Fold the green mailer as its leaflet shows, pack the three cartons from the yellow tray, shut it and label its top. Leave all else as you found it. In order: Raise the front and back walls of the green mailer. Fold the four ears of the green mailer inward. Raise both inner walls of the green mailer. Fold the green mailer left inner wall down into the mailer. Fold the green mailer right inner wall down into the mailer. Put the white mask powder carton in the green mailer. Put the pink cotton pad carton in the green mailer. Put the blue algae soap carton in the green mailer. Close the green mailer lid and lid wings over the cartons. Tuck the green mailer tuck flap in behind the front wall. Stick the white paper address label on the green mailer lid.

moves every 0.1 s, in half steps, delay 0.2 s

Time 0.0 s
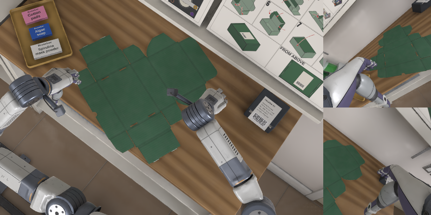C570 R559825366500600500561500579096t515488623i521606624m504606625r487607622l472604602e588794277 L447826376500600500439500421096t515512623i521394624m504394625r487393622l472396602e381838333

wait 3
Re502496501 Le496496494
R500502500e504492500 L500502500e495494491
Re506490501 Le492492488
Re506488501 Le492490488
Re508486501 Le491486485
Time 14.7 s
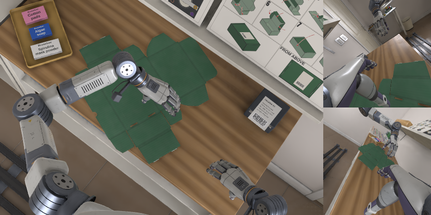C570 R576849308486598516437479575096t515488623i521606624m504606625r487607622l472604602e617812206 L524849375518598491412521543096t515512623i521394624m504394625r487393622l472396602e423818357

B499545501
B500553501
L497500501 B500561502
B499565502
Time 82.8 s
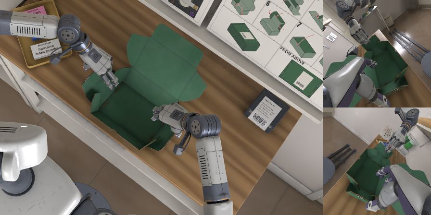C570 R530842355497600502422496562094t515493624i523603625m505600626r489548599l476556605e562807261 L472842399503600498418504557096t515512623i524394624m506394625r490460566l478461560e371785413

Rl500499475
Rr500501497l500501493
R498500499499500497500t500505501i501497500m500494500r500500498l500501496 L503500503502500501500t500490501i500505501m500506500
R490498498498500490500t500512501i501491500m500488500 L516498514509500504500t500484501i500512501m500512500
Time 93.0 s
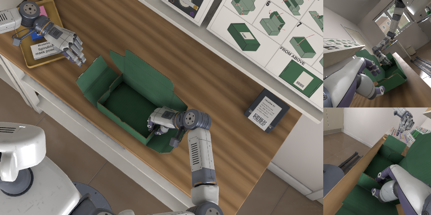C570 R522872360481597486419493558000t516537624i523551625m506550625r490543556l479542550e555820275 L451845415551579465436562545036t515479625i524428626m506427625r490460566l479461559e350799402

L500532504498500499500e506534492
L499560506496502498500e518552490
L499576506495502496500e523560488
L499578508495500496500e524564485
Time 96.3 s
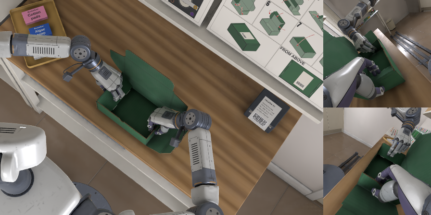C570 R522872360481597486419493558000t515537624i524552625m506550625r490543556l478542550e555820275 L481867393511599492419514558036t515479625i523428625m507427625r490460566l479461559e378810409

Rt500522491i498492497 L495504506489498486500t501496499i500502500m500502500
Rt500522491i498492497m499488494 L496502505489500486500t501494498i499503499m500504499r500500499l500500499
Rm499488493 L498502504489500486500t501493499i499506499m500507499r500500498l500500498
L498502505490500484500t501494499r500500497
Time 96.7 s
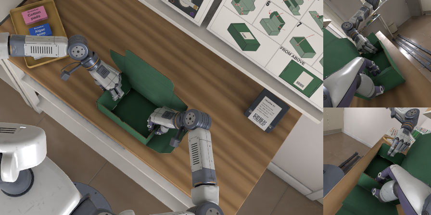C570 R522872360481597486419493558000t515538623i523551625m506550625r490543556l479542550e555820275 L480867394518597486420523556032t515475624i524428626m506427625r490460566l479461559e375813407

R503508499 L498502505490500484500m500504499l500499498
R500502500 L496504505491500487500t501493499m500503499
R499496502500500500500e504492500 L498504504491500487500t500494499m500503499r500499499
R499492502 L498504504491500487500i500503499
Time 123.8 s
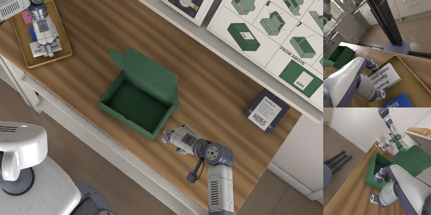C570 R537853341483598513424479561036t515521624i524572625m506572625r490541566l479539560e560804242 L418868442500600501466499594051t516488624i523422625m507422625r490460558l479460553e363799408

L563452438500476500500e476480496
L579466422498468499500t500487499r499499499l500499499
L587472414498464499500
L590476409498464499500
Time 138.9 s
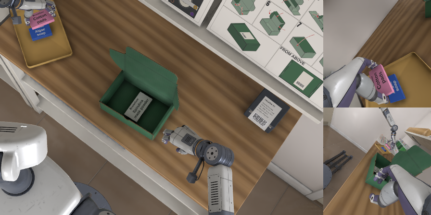C570 R537852341483598513424479561036t515521624i524572625m506572625r490541566l479539560e560804242 L416858460499600500414499449086t515503625i523401626m507403625r490459557l478459551e338786396

L578484390498480499500
L577484392500480500500
L579484393500480500500
L579484393498480499500e540520529
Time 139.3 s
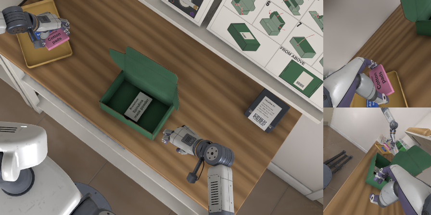C570 R537852341484598513424479561036t515521624i524572625m506572625r490541566l479539560e560804242 L432855437499600499422499438086t515503625i523401626m507403625r490457556l478459551e337786396

L576486394498480499500
L576486394500480500500
L582488401500480500500
L588490412500482500500
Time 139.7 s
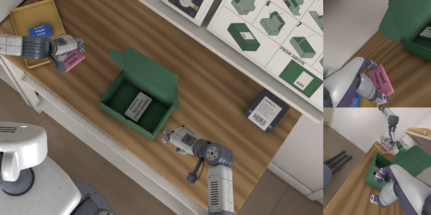C570 R537852341484598513424479561036t515521624i524572625m506572625r490541566l479539560e560804242 L448851415500600499431499427086t515503625i523401626m507403625r490457556l478459551e348792403

L597496425498484499500
L605500438498486499500t501491501e645546528
L611502445500488500500
L611502449502490501500
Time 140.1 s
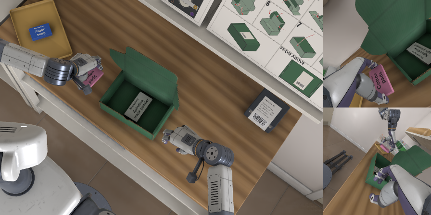C570 R537852341484598513424479561036t515521624i524572625m506572625r490541566l479539560e560804242 L468850399501600499441499420086t515503625i523401626m507403625r490457556l478459551e375804410

L604504450499492502500
L598506452500494500500e625520480
L593506454e609512477
L588508456e598510472
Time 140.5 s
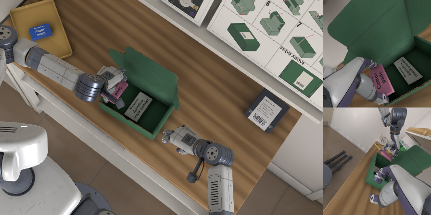C570 R537852341484598513424479561036t515521624i524572625m506572625r490541566l479539560e560804242 L490851389500600499446499416086t516503625i523401626m507403625r490457556l478459551e404810409

L584510459500500500500e592510467
L584510459e586506464
L584510459e584504461
L579510461e576504458
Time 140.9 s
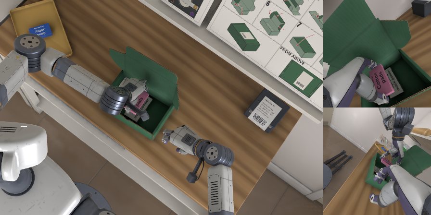C570 R537853341484598513424479561036t515521624i524572625m506572625r490541566l479539560e560804242 L508853380500600499446499416086t516503625i523401626m507403625r490457556l478459551e423812402

L552508473e549502469
hold
L500500500
hold
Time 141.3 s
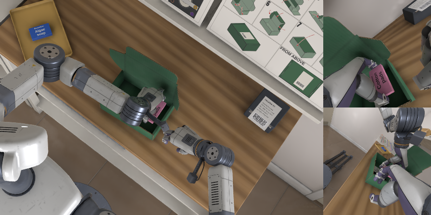C570 R537853341483598513424479561036t515521624i524572625m506572625r490541566l479539560e560804242 L520855374500600499446499416086t516503625i523401626m507403625r490457556l478459551e434812396

hold
hold
L502534501t499491501
L503570503
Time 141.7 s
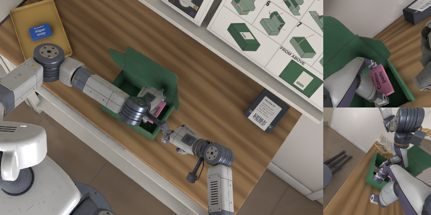C570 R537853341483598513424479561036t515521624i524572625m506572625r490541566l479539560e560804242 L519854374500600499446500416086t516503625i523401626m507403625r490457556l478459551e434812397

L502588505
L501582503e493530486
L500564500e496522489
L501542498e497514492
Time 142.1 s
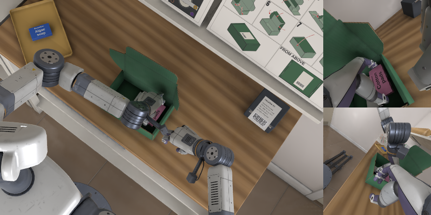C570 R537853341484598513424479561036t515521624i524572625m506572625r490541566l479539560e560804242 L520870375500600499446499416086t515503625i523401626m507403625r490457556l478459551e432819394

L501520498
hold
L499500502
hold
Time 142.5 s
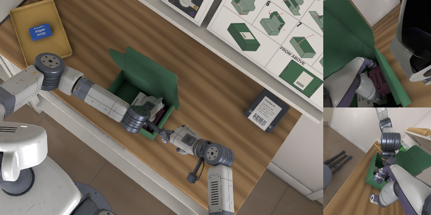C570 R537852341484598513424479561036t515521624i524572625m506572625r490541566l479539560e560804242 L520876375500600499446500416086t515503625i523401626m507403625r490457556l478459551e432821393

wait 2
Lt500496501i500501500m500504500
Lt499500500i500501500m500501500
Lt500502500i500498500m500498500
Lt500503500i500496499m500496500
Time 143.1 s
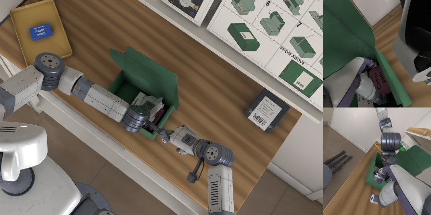C570 R537852341483598513424479561036t515521624i524572625m506572625r490541566l479539560e560804242 L520876375500600499446500416087t515504625i523401626m507403625r490457556l478459551e432821393

hold
Lt500502500i500499500m500496500r500501501l500501501
Lt500502500r500500503l500501504
Lr500501504l500501503
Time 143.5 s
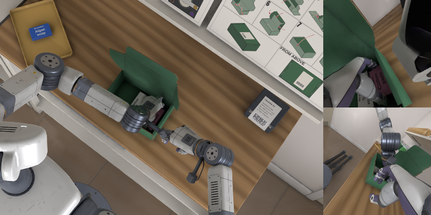C570 R537852341484598513424479561036t515521624i524572625m506572625r490541566l479539560e560804242 L520876375500600499446500416094t515507624i524398625m507399625r490457556l478459551e432821393

Li500499500r500503504l501501506
Li500499500r500502505l501501504
L499472497r500501505l501501504
L499426497
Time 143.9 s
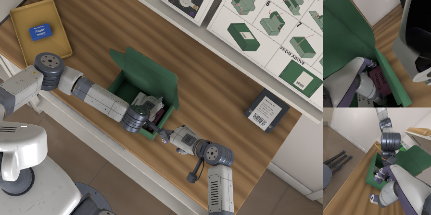C570 R537852341484598513424479561036t515521624i524572625m506572625r490541566l479539560e560804242 L520876375500600499446500416096t515509624i523398625m507397625r490460561l478460557e432821393

L488398501r500500502l500500501e501460527
L470404508500502500500e484458535
L444432523499506502500r500500501e455470541
L419460538499508502500e420480550
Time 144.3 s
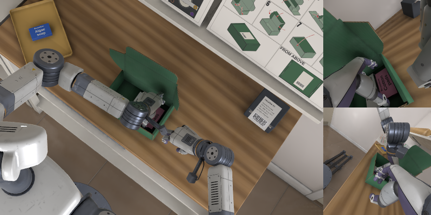C570 R537853341483598513424479561036t515521624i524572625m506572625r490541566l479539560e560804242 L518861375501600499446500416096t515509624i524397625m507397625r490460565l479461559e431814397

L399482549500510500500e394486551
L390490554500510500500e376486547
L388492553499510502500e369482537
L388494555499512502500e361478527
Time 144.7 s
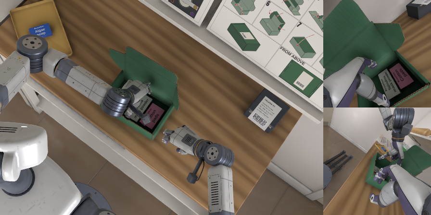C570 R537853341483598513424479561036t515521624i524572625m506572625r490541566l479539560e560804242 L501853383501600500441500419096t515509624i524397625m507397625r490460566l479461559e411811407

L390494554500512500500e357470516
L389494555500510500500e355462505
L389494555499510502500e355458491
L390496558499512502500e354450478
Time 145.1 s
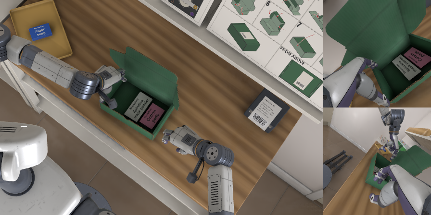C570 R537853341483598513424479561036t515521624i524572625m506572625r490541566l479539560e560804242 L477851394501600500435500424096t515509624i524397625m507397625r490460566l479461559e381805411

L396498565500514500500
L404500575500516500500
L411504585500518500500
L417508592500518500500
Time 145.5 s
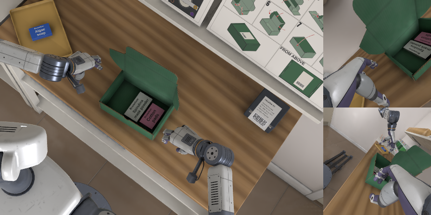C570 R537852341483598513424479561036t515521624i524572625m506572625r490541566l479539560e560804242 L455851407500600500428500431096t515509624i524397625m507397625r490460566l479461559e352794404

L420510595500520500500
L421510596500520500500
L421510598500522500500
L421510598500522500500
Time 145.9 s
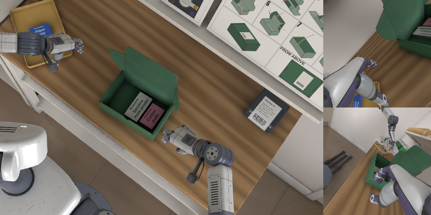C570 R537852341483598513424479561036t515521624i524572625m506572625r490541566l479539560e560804242 L438852426500600499419499441096t515509624i524397625m507397625r490460566l479461559e337786396

L421510596500522500500
L422510594500520500500
L428520586500520500500
L441536572502518501500
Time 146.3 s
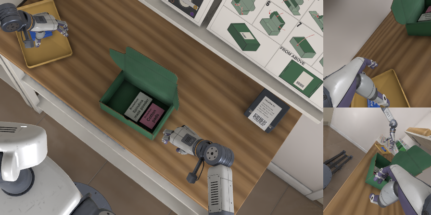C570 R537852341484598513424479561036t515521624i524572625m506572625r490541566l479539560e560804242 L421854446500600499411499454096t515509624i524397625m507397625r490460566l479461559e334783393

L460538550502512501500
L483522523
hold
L501498498
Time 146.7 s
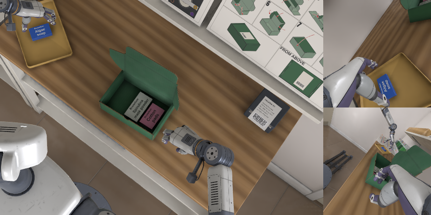C570 R537853341484598513424479561036t515521624i524572625m506572625r490541566l479539560e560804242 L410860459500600499407499463096t515509624i524397625m507397625r490460566l479461559e336786395

hold
hold
L500530500
L500556500e515514511
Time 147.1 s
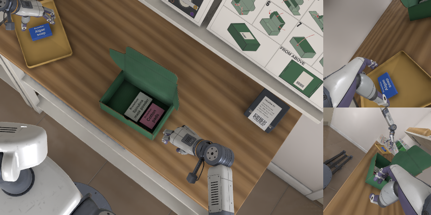C570 R537852341484598513424479561036t515521624i524572625m506572625r490541566l479539560e560804242 L410860459500600500407499463096t515509624i524397625m507397625r490460566l479461559e336786395

L500562500e517514512
L502550501
L500542500
L499536497
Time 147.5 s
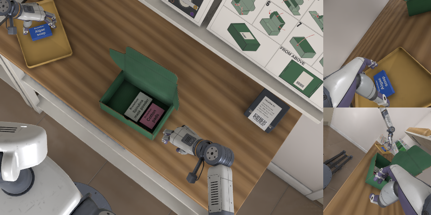C570 R537853341484598513424479561036t515521624i524572625m506572625r490541566l479539560e560804242 L410870459500600499407499463096t515509624i524397625m507397625r490460566l479461559e339789397

L500520500
hold
hold
hold
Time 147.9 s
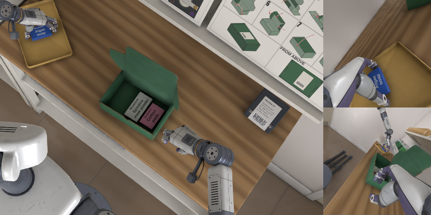C570 R537852341484598513424479561036t515521624i524572625m506572625r490541566l479539560e560804242 L410876459500600499407499463096t515509624i524397625m507397625r490460566l479461559e340791397

Lt500494500i500505500m500505500
hold
Lt500495500i500504500m500505500
Lt500495500i500504500m500505500
Lt500494500i500505500m500505500
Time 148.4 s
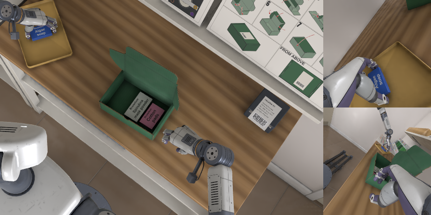C570 R537852341484598513424479561036t515521624i524572625m506572625r490541566l479539560e560804242 L410876459500600499407499463086t515503624i523402625m507402625r490460566l479461559e340791397

Lt500494500m500505500
Lt500494500i500504500m500505500
Lt500498500i500501500m500501500
Lt500493501i500503501m500502500r500500499
Lt500488501i500505501m500504500r500500497l501500497
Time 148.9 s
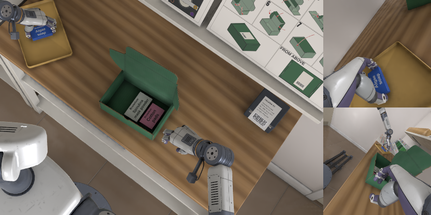C570 R537852341484598513424479561036t515521624i524572625m506572625r490541566l479539560e560804242 L410876459500600500407499463077t515499624i523407625m507407625r490460566l479461559e340791397

Lt500486501i500506501m500506500
Lr500500497
Lt501488500r500500497l501500498
Ll501500498
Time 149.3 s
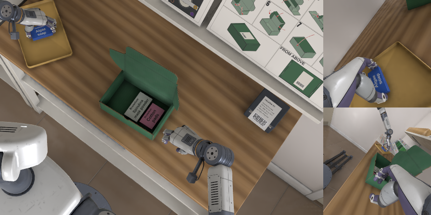C570 R537852341484598513424479561036t515521624i524572625m506572625r490541566l479539560e560804242 L410876459500600499407499463076t515497625i524406626m507406625r490460562l479461556e340791397

Li499507500r500500497l500500498
Ll500500498
L500488500r500499497l500500498
L500464500
L502440496i500506501l500499498
L508428486500496500500r499499499
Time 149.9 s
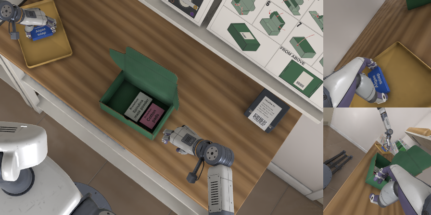C570 R537853341483598513424479561036t515521624i524572625m506572625r490541566l479539560e560804242 L410875459499600500407499463075t515497624i523407625m507407625r491460558l479461553e340790397

L526434468500492500500
L548450443500484500500
L568466419498480499500r500499499l500499499
L578474406498476499500
